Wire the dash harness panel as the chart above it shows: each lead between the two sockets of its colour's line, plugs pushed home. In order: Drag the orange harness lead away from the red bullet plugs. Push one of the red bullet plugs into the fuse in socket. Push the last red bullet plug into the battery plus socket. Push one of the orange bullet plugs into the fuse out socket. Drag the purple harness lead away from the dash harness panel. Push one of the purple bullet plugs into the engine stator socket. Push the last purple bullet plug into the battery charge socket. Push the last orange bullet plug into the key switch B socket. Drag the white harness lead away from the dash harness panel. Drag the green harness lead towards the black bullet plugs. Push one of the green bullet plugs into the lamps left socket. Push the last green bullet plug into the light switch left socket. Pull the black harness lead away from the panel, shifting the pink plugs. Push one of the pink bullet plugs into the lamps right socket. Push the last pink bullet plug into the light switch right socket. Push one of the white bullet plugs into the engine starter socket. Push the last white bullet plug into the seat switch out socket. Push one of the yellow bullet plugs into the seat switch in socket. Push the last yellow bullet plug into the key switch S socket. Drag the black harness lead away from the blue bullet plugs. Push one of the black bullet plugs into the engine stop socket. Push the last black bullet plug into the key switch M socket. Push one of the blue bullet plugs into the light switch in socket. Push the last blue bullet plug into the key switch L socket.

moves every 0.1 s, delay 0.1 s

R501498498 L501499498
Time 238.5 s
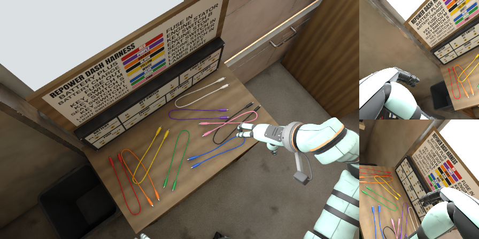C572 R545676288500600500414500551081t513490603i518589604m503590605e618683274 L487663226500600500586500449081t513510603i518411604m503410605e487644146

B502498498
L500498498 B509492491
R500499500 B518484482
B526477474
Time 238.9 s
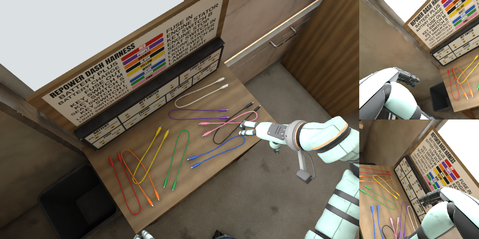C572 R547675289500600500415500552081t513490603i518589604m503590605e619683275 L487662228500600500585500448081t513510603i518411604m503410605e486644149

B532470467
B538464461
B543460456
B545458453
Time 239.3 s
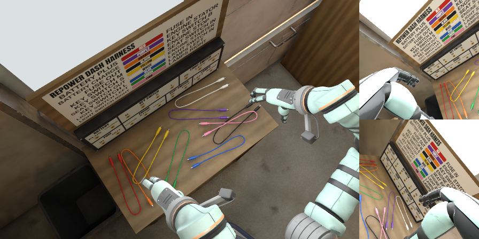C572 R556676314500600500421500561081t513490603i518589604m503590605e626683289 L490663260500600500579500439081t513510603i518411604m503410605e482644176

B546456452
B546456452
B544458454
B541461458
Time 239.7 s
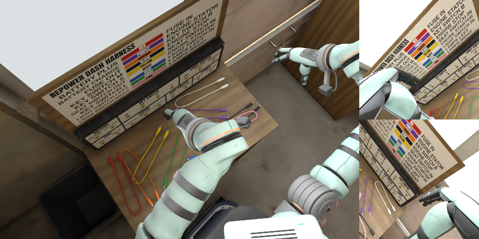C572 R572676339500600500430500571081t513490603i518589604m503590605e639683306 L500663294500600499570500429081t513510603i518411604m503410605e480644216

B536467463
B529473470
B522480478
B513488487
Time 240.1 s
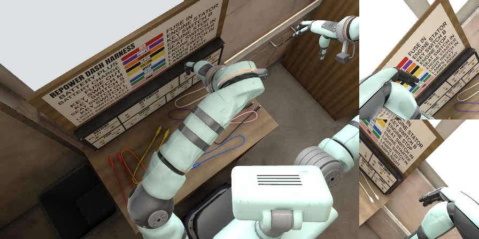C572 R590676361500600499439500579081t513490603i518589604m503590605e651683319 L512663325500600499561500421081t513510603i518411604m503410605e482644247

B505496495
hold
hold
hold
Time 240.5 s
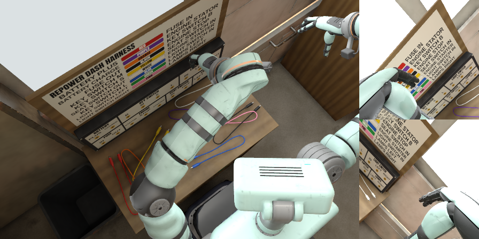C572 R592675362500600500440500580081t513490603i518589604m503590605e654682321 L514662327500600500560500420081t513510603i518411604m503410605e483644253

hold
hold
hold
hold
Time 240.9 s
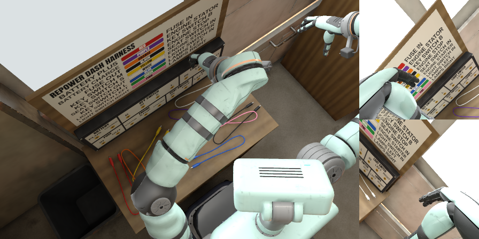C572 R592676363500600499440500580081t513490603i518589604m503590605e654683321 L514663328500600499560500420081t513510603i518411604m503410605e483644254

hold
hold
R500497499 L500498499
R502491498e503489493 L501491497e505490496
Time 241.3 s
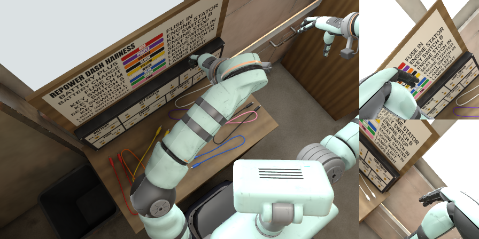C572 R592675362500600500440500580081t513490603i518589604m503590605e654683321 L514663327500600500560500420081t513510603i518411604m503410605e483644254

R502481496501500500500e507474486 L502481495501500501500e509478491
R502474494e507466485 L503473494e510473491
R501473495e505465488 L501474495e509475495
R499477498e503467490 L499478499e507479498
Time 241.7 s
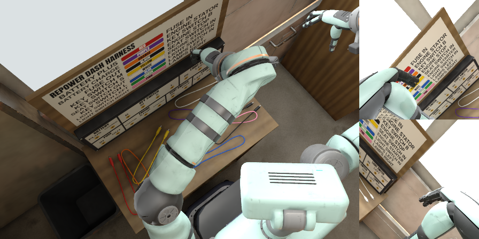C572 R593667361500600501440499580081t513490603i518589604m503590605e656673317 L515654326499600500560501420081t513510603i518411604m503410605e487636250

R497484502e504469490 L497485503500500499500e504482499
R497493504499500500500e503477490 L496494504499500499500e501490501
R497499502e501489493 L497499501
Re500498498 L499500499
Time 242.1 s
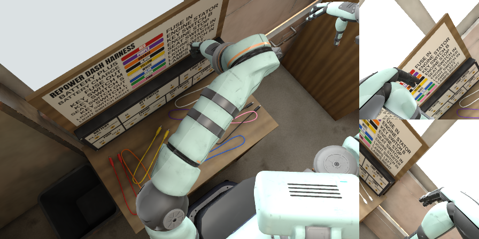C572 R592662362500600499440500580081t513490603i518589604m503590605e658660312 L514649327500600499560500420081t513510603i518411604m503410605e489628249

hold
hold
hold
Lm500501500
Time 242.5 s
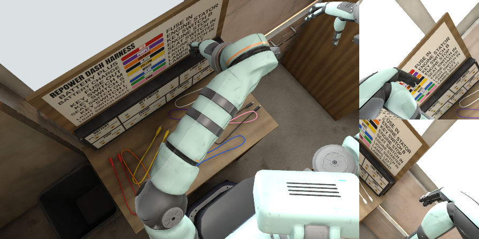C572 R592662362500600500440500580081t513490603i518589604m503590605e658659311 L514649328500600499560500420081t513510603i518411604m503410605e488628249

Li498500500m500516499
Li497500500m500537488
Li496500500m501548468
Li497500500m502537463
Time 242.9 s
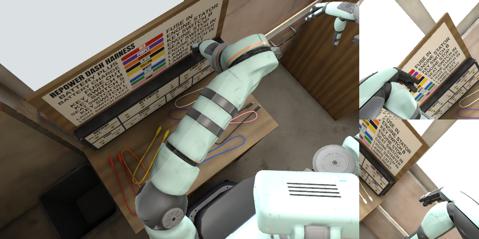C572 R592662362500600500440500580081t513490603i518589604m503590605e658659312 L514649328500600499560500420074t513510603i516411604m503437600e488628249

Li498500500m501517472
Lm501504487
Lm500501494
Lm500500496
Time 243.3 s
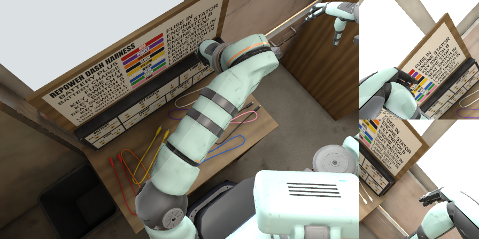C572 R592662362500600500440500580081t513490603i518589604m503590605e658659311 L514649328500600499560500420061t513510603i513411604m505463566e488628249

Rm500498500 Lm500500497
Ri498500500m500484499
Ri496500500m500463488
Ri496500500m501453468
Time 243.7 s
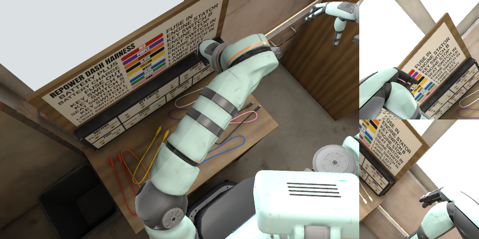C572 R592662362500600500440500580081t513490603i517589604m503580605e658659311 L514649328500600499560500420061t513511603i513411604m505463563e488628249

Ri497500500m502463463
Rm501483472
hold
Rm500498494
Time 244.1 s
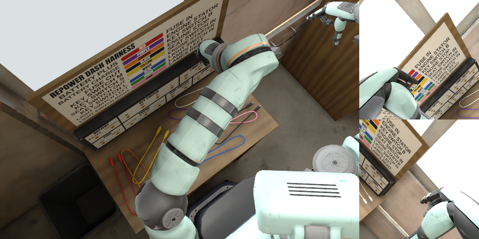C572 R592662362500600500440500580061t513490603i513589604m505537570e658659311 L514649328500600499560500420061t513511603i513411604m505463562e488628249

Rm500500496 Li500501500
R499499498500499499500t500506501i500495501 L498501497t500494501i500506501
R498501498500497498500t500509500i499490498 L495504496t500491500i499510498
R496506499500492497500t500512495i500488494 L490511495t500489496i500515490
